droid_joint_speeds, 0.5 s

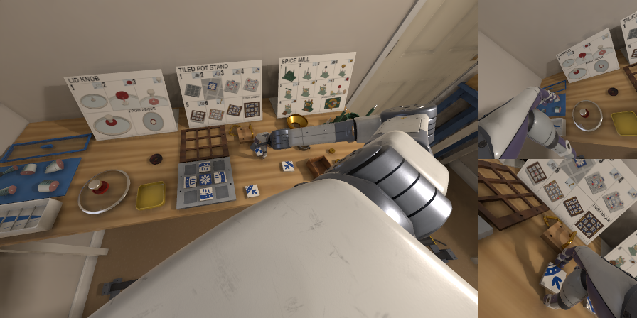R joints 11 76 -51 114 16 -48 81, 430 -397 15, 0 0 -100, 96 -28 0, 64, tips 15 7 125, 23 86 125, 7 86 126, -10 40 66, -21 39 60. L joints 91 60 -58 113 74 -97 47, 522 275 448, 0 0 -100, -100 0 0, 96, tips 15 12 123, 21 -106 124, 4 -106 125, -13 -107 122, -28 -104 102. Torso joints 784. Base. Head -35 57. Camera 107 -40 662, 44 -31 -84, -57 -82 0

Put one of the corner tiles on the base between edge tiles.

[0.00, 0.01, 0.00, 0.00, 0.00, 0.02, -0.01, 0.54, 0.000, 0.019, -0.001, 0.000, -0.025, 0.000, 0.000, -0.024, 0.000, 0.000, 0.000, 0.000, 0.000, 0.000, 0.000, 0.00, 0.00, 0.00, 0.00, 0.00, 0.00, 0.00, 0.00, 0.000, 0.000, 0.000, 0.000, 0.000, 0.000, 0.000, 0.000, 0.000, 0.000, 0.000, 0.000, 0.000, 0.000, 0.000, 0.000, 0.000, 0.000, 0.000, 0.00, 0.00]
